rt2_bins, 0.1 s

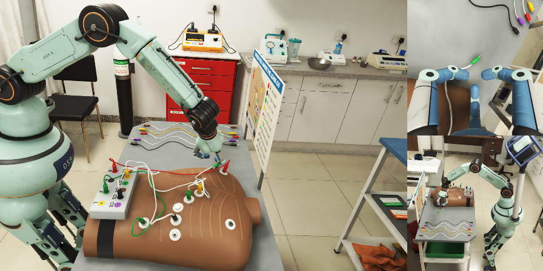R 623 -19 75, 22 42 -88, 97 1 24, 25, tips 0 -21 132, 18 11 133, -18 10 132. Base. Camera 538 -828 631, 5 86 -50, 100 -2 6

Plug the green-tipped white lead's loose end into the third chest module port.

0 129 131 120 128 128 128 210 128 128 128 128 128 128 128 128 128 128 128 128
